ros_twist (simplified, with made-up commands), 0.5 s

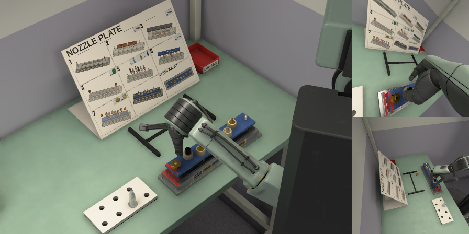R 253 413 126, 1 1 -100, 98 21 1, 21, tips 19 28 149, 20 84 150, 8 52 90, -13 48 80. Base. Camera -728 100 1235, 68 22 -70, 30 -96 -2

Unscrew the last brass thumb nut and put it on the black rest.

twist: {linear: {x: -0.063, y: 0.004, z: -0.065}, angular: {x: 0.00, y: 0.00, z: -0.28}}
gripper: {position: 0.017}
thumb: {thumb_x: 0.000, thumb_y: 0.008, thumb_z: 0.001}
index: {index_x: 0.001, index_y: -0.005, index_z: 0.001}
middle: {middle_x: 0.000, middle_y: 0.000, middle_z: 0.000}
ring: {ring_x: 0.000, ring_y: 0.000, ring_z: 0.000}
cmd_vel: {linear: {x: 0.000, y: 0.000}, angular: {z: 0.000}}
